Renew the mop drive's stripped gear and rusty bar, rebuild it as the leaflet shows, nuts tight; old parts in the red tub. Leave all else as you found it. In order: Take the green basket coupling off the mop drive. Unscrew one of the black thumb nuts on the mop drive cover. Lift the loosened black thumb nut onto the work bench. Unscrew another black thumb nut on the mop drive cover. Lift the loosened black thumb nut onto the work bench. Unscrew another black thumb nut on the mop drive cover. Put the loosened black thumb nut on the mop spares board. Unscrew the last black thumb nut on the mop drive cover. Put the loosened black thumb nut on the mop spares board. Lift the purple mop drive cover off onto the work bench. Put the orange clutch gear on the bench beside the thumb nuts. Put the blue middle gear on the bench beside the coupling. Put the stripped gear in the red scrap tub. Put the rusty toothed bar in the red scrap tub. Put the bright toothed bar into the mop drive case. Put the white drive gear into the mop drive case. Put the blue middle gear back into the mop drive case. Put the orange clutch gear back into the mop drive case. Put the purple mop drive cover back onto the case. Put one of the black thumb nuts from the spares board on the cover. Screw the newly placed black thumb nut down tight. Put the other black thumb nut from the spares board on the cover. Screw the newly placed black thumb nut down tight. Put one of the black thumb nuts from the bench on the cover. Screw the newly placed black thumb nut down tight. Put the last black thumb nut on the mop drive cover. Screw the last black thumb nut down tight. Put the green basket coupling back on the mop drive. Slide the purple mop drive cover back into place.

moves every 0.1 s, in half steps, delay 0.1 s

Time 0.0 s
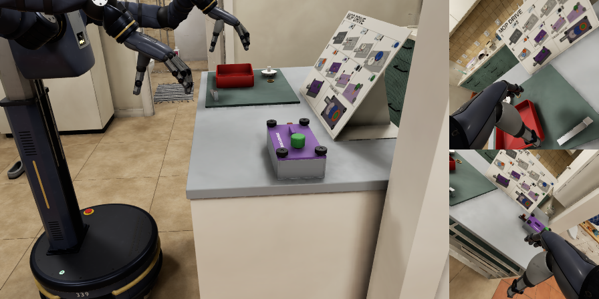C526 R459559449500600500600500507096t515488623i521606624m504606625r487607622l472604602e360497421 L498559558500600500400500493096t515512623i521394624m504394625r487393622l472396602e440540624

hold
B500500497
B500500491
B500500481
B500500471
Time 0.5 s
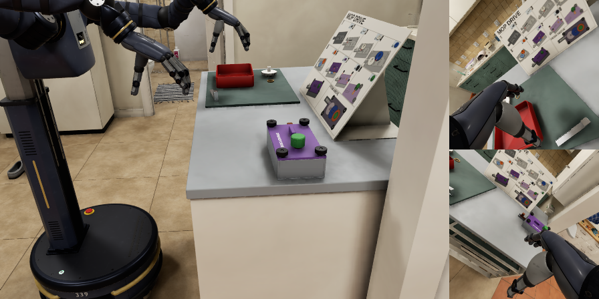C526 R456559446500600500600500504096t515488623i521606624m504606625r487607622l472604602e356497421 L499559554500600500400500495096t515512623i521394624m504394625r487393622l472396602e441540621

R498500496 B500500463
L500500496 B500500455
B500500447
L498498498 B500500440
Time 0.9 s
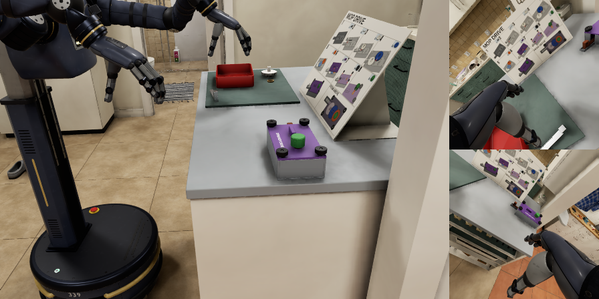C526 R440559432500600500600500491096t515488623i521606624m504606625r487607622l472604602e338497421 L498559533500600500400500509096t515512623i521394624m504394625r487393622l472396602e450540607

R498500500 B500500435
B500500430
R498498500 B500500426
R498498500 L500500500 B500500423
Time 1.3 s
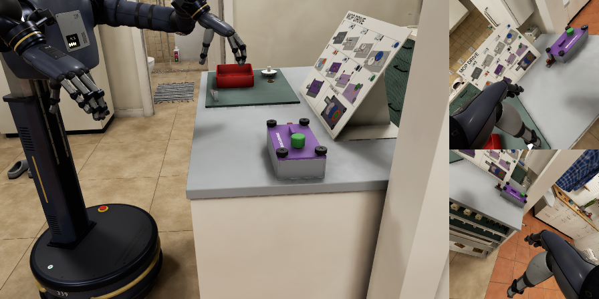C526 R412559415500600500595500470096t515488623i521606624m504606625r487607622l472604602e310496425 L490559501500600500405500530096t515512623i521394624m504394625r487393622l472396602e459540584

B500500421
B500500420
B500500421
B500500422
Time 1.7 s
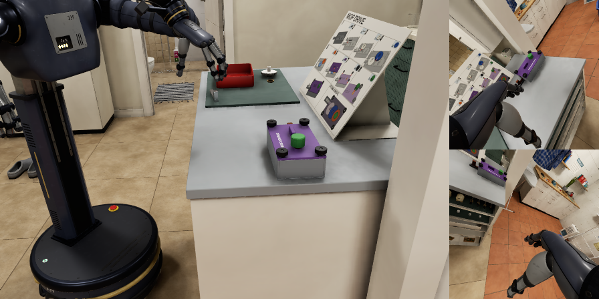C526 R376559403500600500585500448096t515488623i521606624m504606625r487607622l472604602e280496438 L473559468500600500415500552096t515512623i521394624m504394625r487393622l472396602e463540555

B500500425
B500500428
B500500433
B500500439
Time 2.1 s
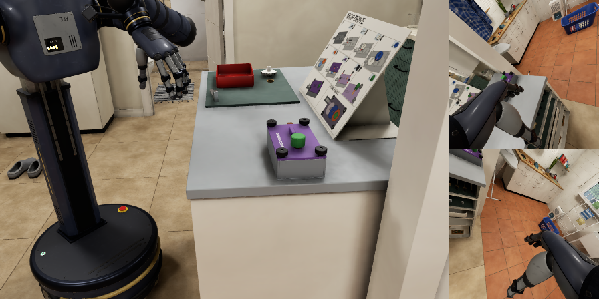C526 R342559400500600500571500430096t515488623i521606624m504606625r487607622l472604602e256496456 L451559442500600500428500570096t515512623i521394624m504394625r487393622l472396602e461540529

B500500445
B500500452
R502500500 B500500460
L502500502 B500500469
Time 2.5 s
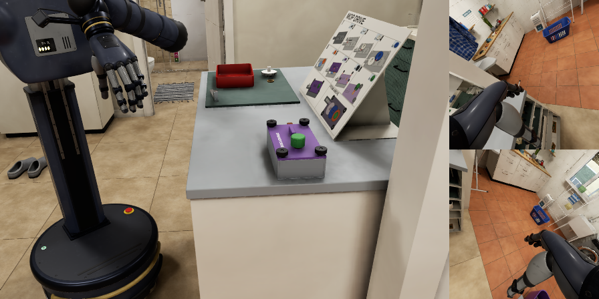C526 R319559402500600500560500420096t515488623i521606624m504606625r487607622l472604602e243496470 L433559427500600500440500580096t515512623i521394624m504394625r487393622l472396602e456540512

R504500502 B500500478
L504500502 B500500487
R504498500 L504500504 B501500494
B508500491
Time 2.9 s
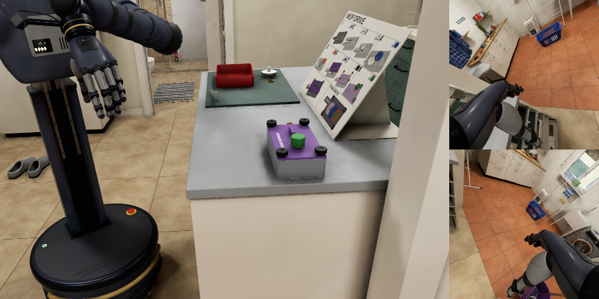C526 R313559403500600500556500417096t515488623i521606624m504606625r487607622l472604602e239497475 L427558423500600500444500583096t515512623i521394624m504394625r487393622l472396602e455540507

R502500500 B520500479
R500504496 L499502494 B532499464
R499506492 B542498451
L497504490 B551497442
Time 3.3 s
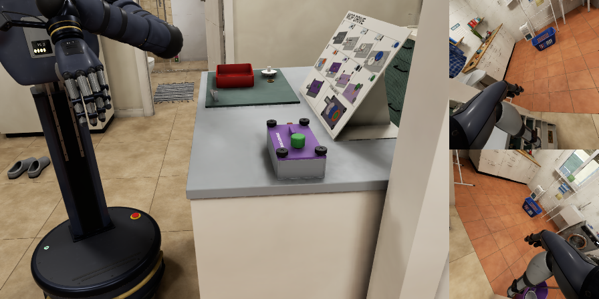C526 R304559397500600500547500412096t515488623i521606624m504606625r487607622l472604602e238496475 L420558405500600500452500588096t515512623i521394624m504394625r487393622l472396602e456540485

R498502498 B558497436
B562496432
B563496429
B562496430
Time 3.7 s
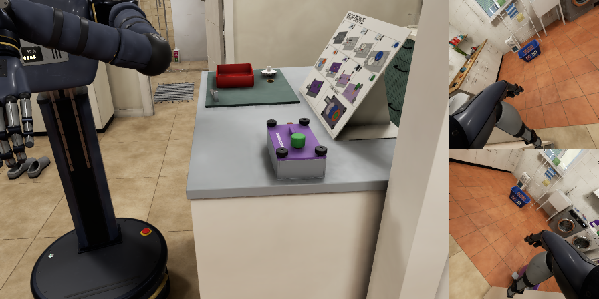C526 R286559385500600500528500404096t515488623i521606624m504606625r487607622l472604602e237496476 L401559369500600500472500596096t515512623i521394624m504394625r487393622l472396602e452540440

B558496435
B552497441
B544498452
B534498462
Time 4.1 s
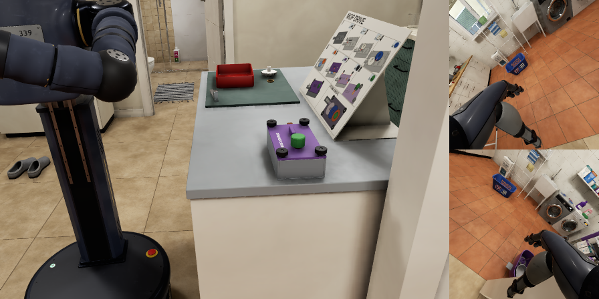C526 R269559379500600500512500401096t515488623i521606624m504606625r487607622l472604602e237496477 L379559343500600500488500599096t515512623i521394624m504394625r487393622l472396602e444540409

R502496504 B523499474
L502496506 B511499490
R504496504 L506496505 B507499504
R504496504 B514500517
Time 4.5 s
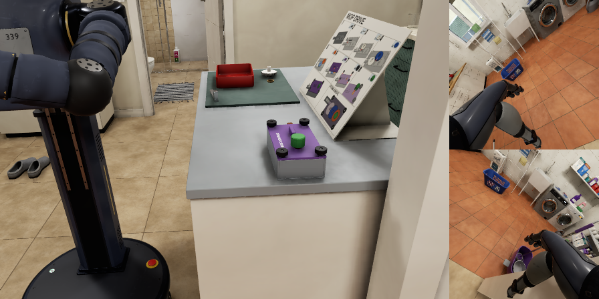C526 R263559376500600500506500400096t515488623i521606624m504606625r487607622l472604602e236497475 L371558334500600500494500600096t515512623i521394624m504394625r487393622l472396602e438540392

B526500532
R503504488 B538501545
R505506486 L505510488 B548502557
B555503565
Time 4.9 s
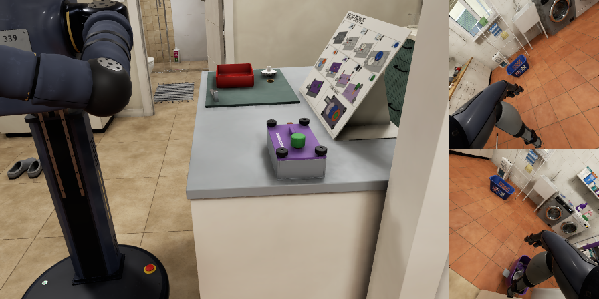C526 R276559353500600500516499401096t515488623i521606624m504606625r487607622l472604602e239497455 L388558323500600500484500599096t515512623i521394624m504394625r487393622l472396602e446540388

R506498499 B560504570
L504498504 B563504573
B563504573
B561504570
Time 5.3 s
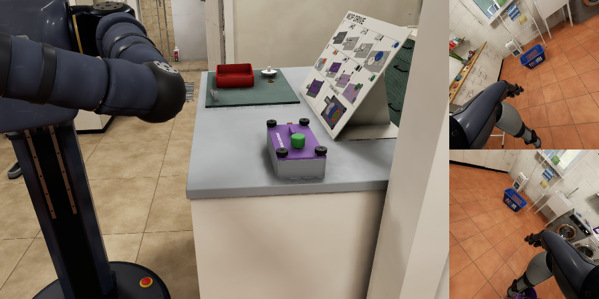C526 R316559305500600500539500408096t515488623i521606624m504606625r487607622l472604602e257497389 L432559303500600500461500592096t515512623i521394624m504394625r487393622l472396602e476540380

B556504564
B548503555
B538502543
R495496506 L495494506 B527502531
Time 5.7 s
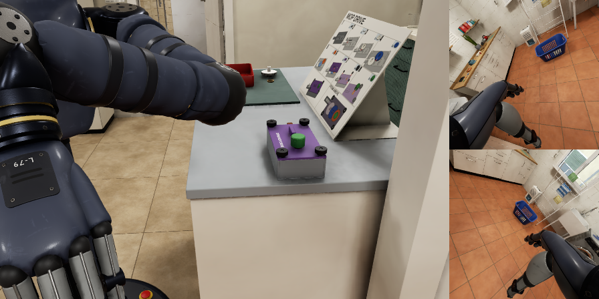C526 R349559279500600500553501415096t515488623i521606624m504606625r487607622l472604602e275497357 L464559295500600500447499585096t515512623i521394624m504394625r487393622l472396602e492540378

L492494505 B515501517
R492498505 L492496503 B505501506
L492496503 B500501509
B499501523
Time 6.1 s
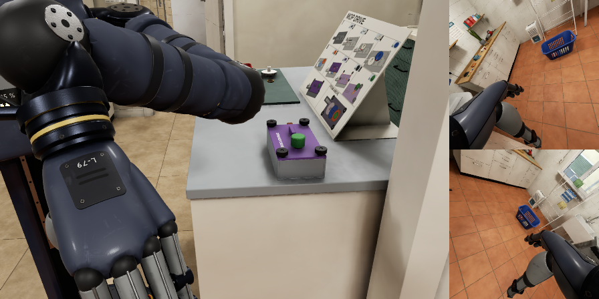C526 R359559273500600500558500418096t515488623i521606624m504606625r487607622l472604602e284497343 L473559295500600500442500582096t515512623i521394624m504394625r487393622l472396602e499540379

L504500502 B500501538
R510500499 B500501550
L508502501 B500501559
B500501566
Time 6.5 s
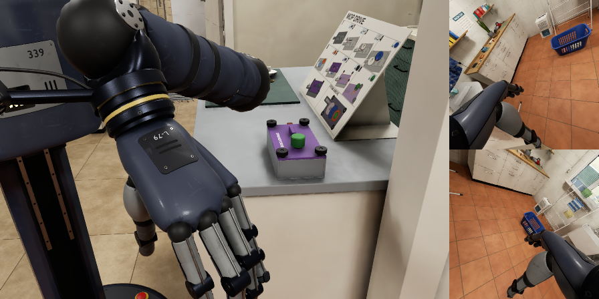C526 R378559270500600500567500426096t515488623i521606624m504606625r487607622l472604602e292497333 L488559306500600500433500574096t515512623i521394624m504394625r487393622l472396602e503540390

R498498502 L498498504 B500501571
B500501574
B500501573
L502500500 B500501570
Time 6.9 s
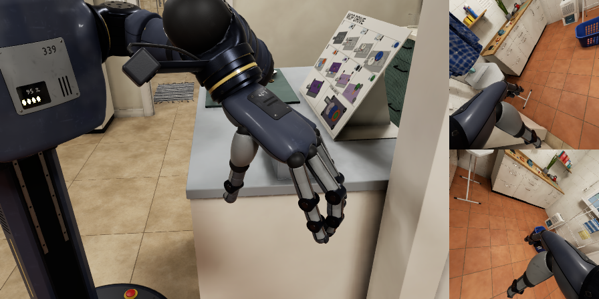C526 R416559272500600500583500444096t515488623i521606624m504606625r487607622l472604602e320497310 L514559334500600500417500555096t515512623i521394624m504394625r487393622l472396602e508540422

B499501565
B499501558
B500501549
B500501537
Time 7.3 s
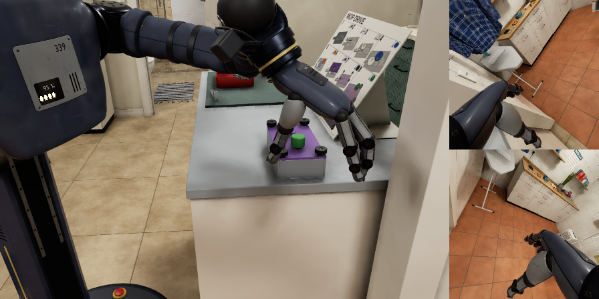C526 R443559279500600500592500460096t515488623i521606624m504606625r487607622l472604602e342497299 L528558358500600500408500539096t515512623i521394624m504394625r487393622l472396602e506540443

L500500498 B500501524
R496500498 L498500496 B499501511
hold
L496498498
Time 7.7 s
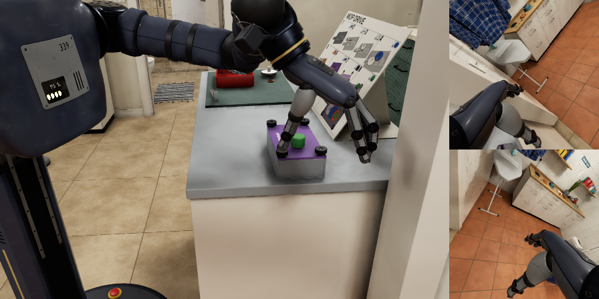C526 R449559282500600500594500465096t515488623i521606624m504606625r487607622l472604602e347497297 L531559364500600500406500535096t515512623i521394624m504394625r487393622l472396602e505540448

R498500500
hold
hold
hold
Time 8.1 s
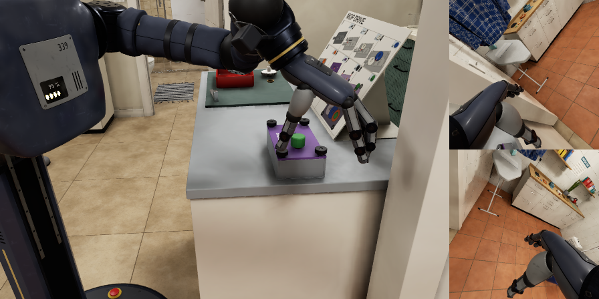C526 R449559282500600500594500465096t515488623i521606624m504606625r487607622l472604602e347497298 L531559364500600500406500535096t515512623i521394624m504394625r487393622l472396602e505540448

hold
B500500500
Ri498500500m500487500r500495501
Ri496500500m500461491r500472499l501485506
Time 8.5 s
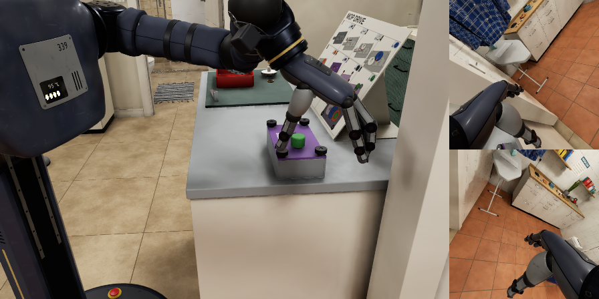C526 R448559282500600500594500465096t515488623i521606624m504604625r487606622l472604602e347497298 L531559364500600500406500535096t515512623i521394624m504394625r487393622l472396602e505540448

Ri495500500m501443468r501440477l505454502
Rm502453453r502441452l507437478
Ri498500500m502476459r504465447l506452454
Rr503492467l504480458
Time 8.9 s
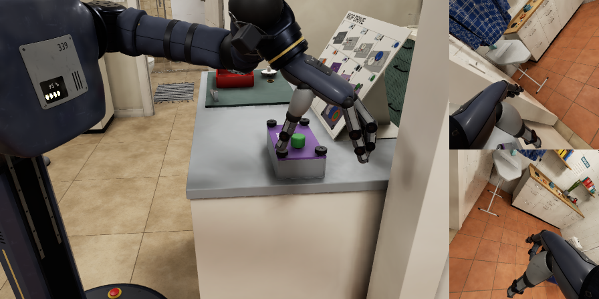C526 R448559282500600500594500465071t515488623i516604624m506544581r490540579l478540584e347497298 L531559364500600500406500535096t515512623i521394624m504394625r487393622l472396602e505540448

Rr500500488l501498479
Rl500501493
Rr500500498l501501496 Lt502499500i500499499
Rr500500499l501500498 Lt527482502i501494497m500494499r500498500
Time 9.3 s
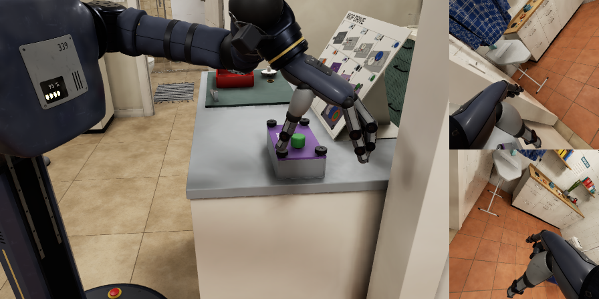C526 R449559282500600500594500465072t515488623i516605624m506543575r490540567l478539561e347497298 L531559364500600500406500535096t516512623i521394624m504394625r487393622l472396602e505540448

Rl500500499 Lt554452492i503477488m500480496r499489496l498497498
Lt557424473i504470481m500466487r497475488l495493495
Lt526411455i504473480m500466484r496471483l491486489
Lt490427458m500477485l490484485
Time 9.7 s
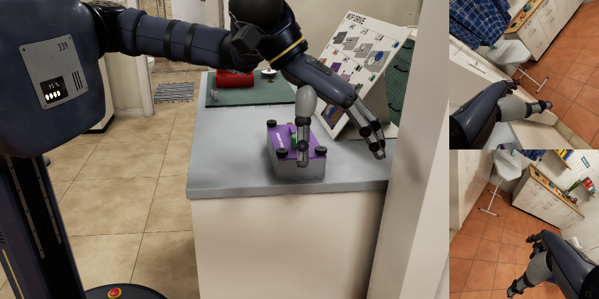C526 R449559282500600500594500465072t515488623i516605624m506543575r490540566l478539560e347497298 L531559364500600500406500535062t579440601i525366607m504361615r485370611l468391599e505540448

Lt478457473m501489491r498489491l493488488
Lt489484489i500501500m501495495l497495494
Lt498502503i495517514m500513509r500503502l499500500
Lt495517511i491548526m499557520r501539519l501514509
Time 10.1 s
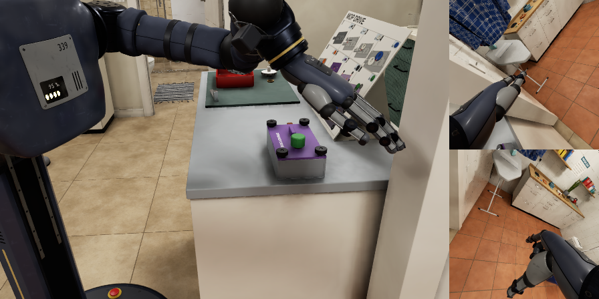C526 R449559282500600500594500465072t515488623i516605624m506543575r490540566l478539560e347497298 L531559364500600500406500535027t562400576i525364605m505352608r483360603l461381591e505540448

Lt483531513i491576523m500596495r505584505l507553513
Lt469541505i497576509m502587461r506590469l515576487
Lt466541492i501546499m503549453r505559446l514562461
Lt472540492i501517497m502513472l512527457
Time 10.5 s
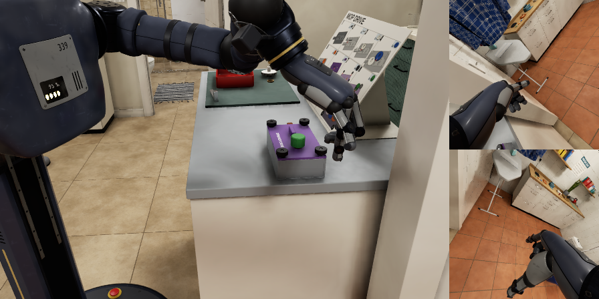C526 R449559282500600500594500465072t515488623i516605624m506543575r490540566l478539560e347497298 L531559364500600500406500535000t552413591i516440628m506454586r489457584l473458583e505540448

Lt473540491i499506499
Lt474540491i499505499m500500495r500501495l501501494
Re498508498 Lt473542490i499505499l501500498
Re493532491 Lt475541491i498506498m500500498r500500499
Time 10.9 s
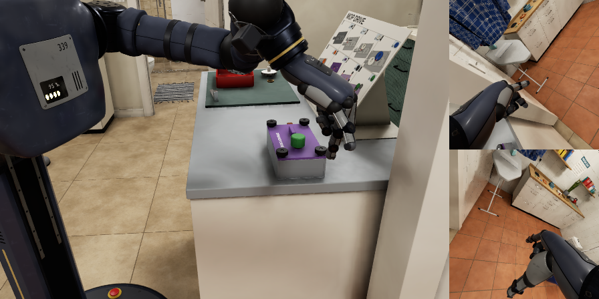C526 R449559282500600500594500465072t515488623i516605624m506543575r490540566l478539560e347497297 L531559364500600500406500535000t542411596i515440628m506456575r490460566l478462560e505540448

Re493546487 Lm500500499l500499499
Re495548486 Lt490534495i498506498
Re497544488 Lt496509498i498503499
Re497540490 Lt498505498i499504499
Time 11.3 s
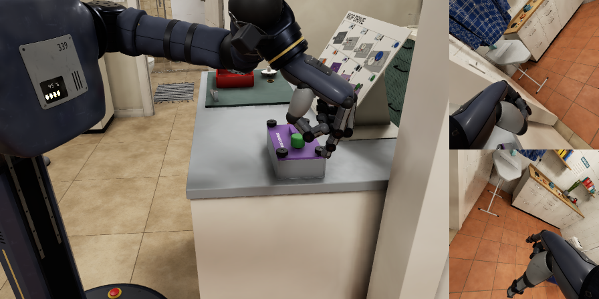C526 R448559281500600500593500465072t515488623i516606624m506543574r490540566l478539560e346505295 L531558364500600500406500535000t527452581i516447626m506456574r490460566l478461559e505540448

Re499536492 Lt498504499i499504499
Re499532494 Lt497503499
Re501530494 Li499503499
Re501530494 Lt497500500i499502499
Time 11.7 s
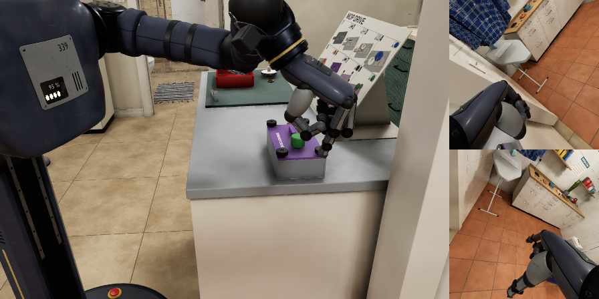C526 R448559282500600500593500465072t515488623i516606624m506543574r490540566l478539560e345515293 L531559364500600500406500535000t524456580i517451625m506456574r490460566l478461559e505540448

Re503530494 Li500501500
hold
Lt499500500
hold
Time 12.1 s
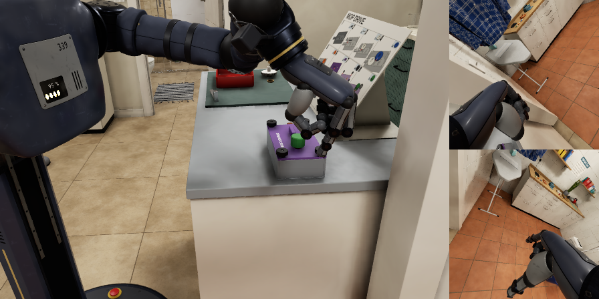C526 R448559282500600500593500465072t515488623i516606624m506543574r490540566l478539560e346519292 L531559364500600500406500535000t522456580i517452625m506456574r490460566l478461559e505540448

hold
R500494502t500505501i500495501 L500494502
R502490506500498500500t500512501i500489501 L501488506e505484508
R509486515500496500500i500488501 L500486520500498500500e510474523
R519484531500494500500t500513500i500487500 L499486538e511484537
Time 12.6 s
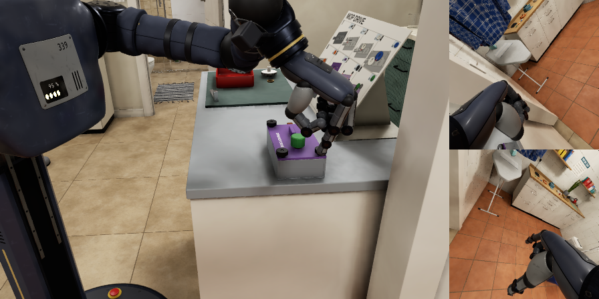C526 R449558282500600500594500465059t515496624i516597625m506543574r490540566l478539560e347519292 L531557365500600500406500535000t521456580i517452625m506456574r490460566l478461559e506537450

R535486557500488500500t500513500i500487500 L500486572500494500500e511502561
R549490582500480500500t500514500i500487500 L501490602500490500500e511506585
R559494599500474500500t500507500i500494500 L502496618500488502500
R563498605500472500500t501523497i501478497m500500498r500500498l501501498 L501500626500488502500
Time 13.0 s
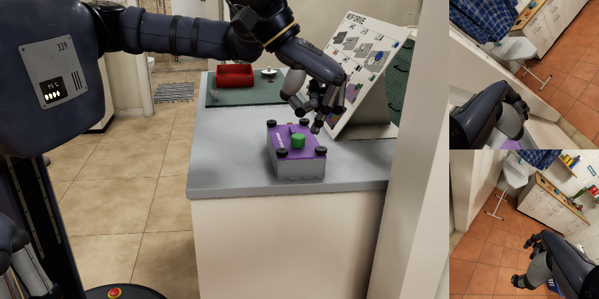C526 R457555296500600500597500477036t515511624i516581625m506543574r490540566l478539560e359524286 L530554382501600500405501530000t521456580i517452625m506456574r490460566l478461559e508538468

R563498605500468500500t500503500i500497500m500501500r499500500l501500500 L501500626500486500500e492492619
R563500605500464500500t500505500i500494500 L501500626502484500500e486482618
R563500605500462500500t499493501i499509501m500500501r500500501l500500501 L499500627502484502500e475492612
R563500605500460500500 L501502626500484502500
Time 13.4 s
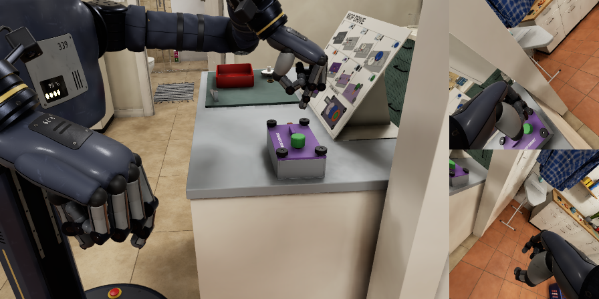C526 R472555320500600500600500502024t515520624i516573625m506544574r490540566l479539560e384531282 L530555410501600500402501519000t521456580i517452625m506456574r490460566l478461559e504537493

R563498605500460498500 L501506626500486502500
R561500605500458500500 L500520622502486502500
R561500605500456500500e619514528 L500548600502486502500
R563500605502456500500e613508537 L500576574500488500500
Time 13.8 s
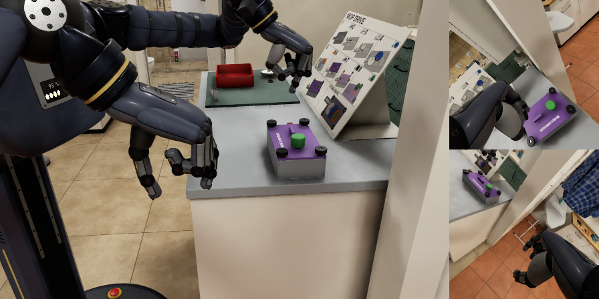C526 R485555343500600500594501534029t515516624i515578625m506544574r490540566l479539560e411536286 L531558437500600500400500508000t521456580i517452625m506456574r490460566l478461559e493539516

R563500603502458500500 L500576542
R563500603500458498500 L500558518500496500500
R563500603500456498500 L500536504
R563500603502458498500 L500520500
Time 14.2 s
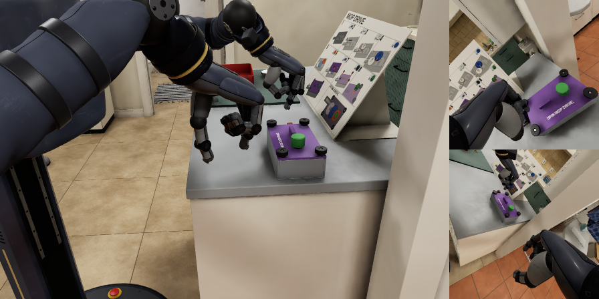C526 R498555364499600499580501559029t515516624i515578625m506543574r490540566l479539560e429537294 L531572445500600500400500503000t521456580i517452625m506456574r490460566l478461559e487542523

R561500605502460498500 L500512500
R561500605500460498500 L500508500
R561500603500462500500
R563500603500464500500e569480601
